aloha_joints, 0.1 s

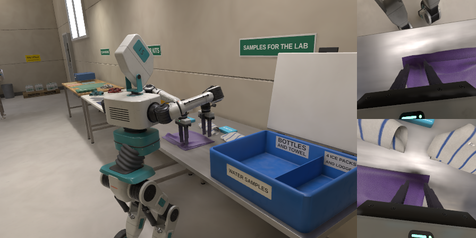R joints 108 38 -118 91 -75 74 68, 504 -219 56, 0 0 -100, -35 -94 0, 50. L joints 100 -13 -103 85 -78 76 -105, 334 -143 45, 0 0 -100, 35 94 0, 50. Torso joints 300. Base. Camera -962 -1156 687, 75 60 -28, 61 -79 -7
[1.749, -0.233, -1.797, 1.480, -1.366, 1.322, -1.826, 0.39, 1.889, 0.663, -2.064, 1.592, -1.316, 1.286, 1.186, 0.39, 0.300, 0.000, 0.000, 0.000]

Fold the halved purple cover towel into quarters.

[1.746, -0.234, -1.800, 1.479, -1.369, 1.319, -1.825, 0.39, 1.883, 0.662, -2.066, 1.591, -1.319, 1.280, 1.186, 0.39, 0.300, 0.000, 0.000, 0.000]
